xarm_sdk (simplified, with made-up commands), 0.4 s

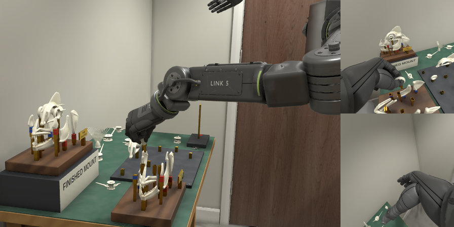R 426 -404 498, 72 46 -52, 47 -88 -11, 81, tips 13 -10 103, 18 89 104, 3 90 105, -11 90 102, -24 88 86. L 524 270 159, 5 -50 -86, -99 -12 1, 0, tips 13 -36 104, 19 -45 105, 6 -48 105, -8 -35 50, -18 -34 45. Base. Camera 306 1133 424, 17 -96 -22, -98 -19 3
right.set_servo_cartesian([426.3, -403.7, 497.7, -167.7, -57.5, 17.9])
right.set_gripper_position(850)
right.move_thumb(12.5, -10.4, 103.3)
right.move_index(17.8, 89.0, 104.3)
right.move_middle(3.3, 89.6, 105.3)
right.move_ring(-10.6, 89.9, 102.2)
right.move_little(-23.6, 87.9, 85.8)
left.set_servo_cartesian([524.4, 269.7, 158.6, 179.4, -30.1, -82.9])
left.set_gripper_position(0)
left.move_thumb(12.6, -36.4, 104.3)
left.move_index(19.4, -45.4, 105.1)
left.move_middle(5.6, -47.9, 104.9)
left.move_ring(-8.4, -34.9, 49.7)
left.move_little(-18.0, -33.9, 44.9)
base.move(0.0, 0.0, 0.0)

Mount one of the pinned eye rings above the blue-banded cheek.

right.set_servo_cartesian([426.4, -403.9, 497.6, -167.8, -57.5, 17.9])
left.set_servo_cartesian([524.7, 282.0, 145.4, 179.4, -30.0, -82.8])
left.move_thumb(13.2, -41.1, 102.9)
left.move_index(18.9, -42.6, 104.1)
left.move_middle(5.2, -44.7, 103.4)
left.move_ring(-8.4, -35.1, 49.6)
left.move_little(-17.7, -33.9, 44.8)
